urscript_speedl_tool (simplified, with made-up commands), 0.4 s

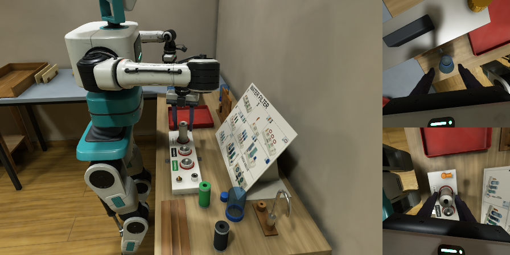R -33 550 903, 0 100 1, 99 0 -15, 57. L -116 517 1374, 0 100 0, -15 0 -99, 76. Base. Camera 648, 0 52 85, 100 0 0

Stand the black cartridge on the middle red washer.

right: speedl(in_tool([-0.069, 0.015, -0.120, 0.00, 0.00, -0.17]), a=5)
right: rq_move(134)
left: speedl(in_tool([0.000, 0.000, 0.000, 0.00, 0.00, 0.00]), a=5)
left: rq_move(104)
set_base([0.000, 0.000, 0.000])
